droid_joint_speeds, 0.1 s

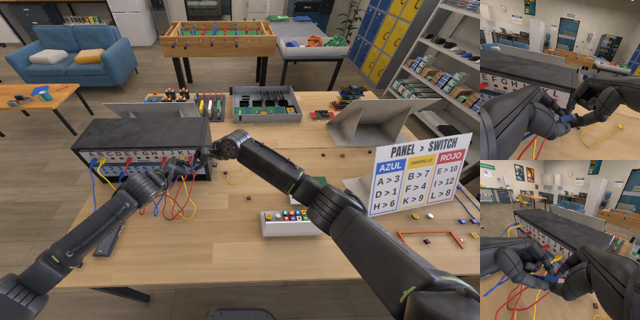R joints 53 4 -60 70 57 -50 33, 558 154 237, -26 50 -83, 89 46 0, 3, tips 13 27 104, 13 48 105, 5 38 53, -8 36 47, -18 35 43. L joints 15 45 -33 114 17 -44 98, 547 170 235, 38 -67 -64, -87 -49 0, 5, tips 13 -27 105, 13 -51 106, 6 -37 62, -8 -33 56, -18 -33 50. Torso joints 925. Base. Head 0 48. Camera 133 2 743, 67 0 -75, 0 -100 0

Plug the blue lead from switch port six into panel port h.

[0.00, 0.00, 0.00, 0.00, 0.00, 0.00, 0.00, 1.00, 0.000, 0.000, 0.000, 0.000, 0.000, 0.000, 0.000, 0.000, 0.000, 0.000, 0.000, 0.000, 0.000, 0.000, 0.000, 0.00, 0.00, 0.00, 0.00, 0.00, 0.00, 0.00, 1.00, 0.005, -0.018, -0.012, 0.011, 0.058, -0.016, 0.000, 0.005, -0.010, 0.000, 0.000, -0.013, -0.001, 0.000, -0.010, 0.000, 0.000, 0.000, 0.00, 0.00, 0.00]
